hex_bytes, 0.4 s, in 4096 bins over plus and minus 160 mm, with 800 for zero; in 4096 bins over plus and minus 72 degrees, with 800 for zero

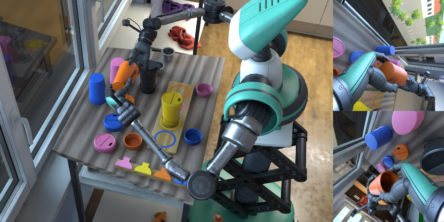R -90 1129 1286, -26 -3 -96, -17 98 1, 66, tips 17 8 125, 23 89 125, 5 89 125, -10 40 61, -21 40 54. L -113 1124 1197, 23 0 97, 75 -63 -18, 75, tips 15 -3 124, 24 -92 126, 6 -94 126, -10 -42 59, -22 -40 53. Base. Camera 1333, 4 72 69, 100 -5 0

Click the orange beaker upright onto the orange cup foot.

79883A83373576C6857637E97E981B80080080080080080080280D7E07F88047DE85381D51D8008008001A78008158038038108017FE82F80180181B8297F97FE812800800800
